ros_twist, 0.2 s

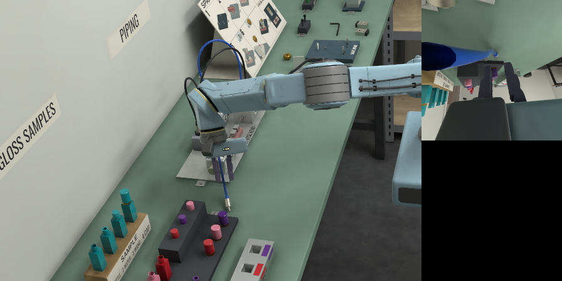R 585 308 869, -17 40 -90, -91 -42 -1, 21. Base. Camera -4 1584 1901, 35 -76 -55, -93 -33 -15

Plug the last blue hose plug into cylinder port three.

twist: {linear: {x: -0.005, y: 0.014, z: -0.037}, angular: {x: 0.04, y: 0.04, z: -0.07}}
gripper: {position: 0.021}
cmd_vel: {linear: {x: 0.000, y: 0.000}, angular: {z: 0.00}}
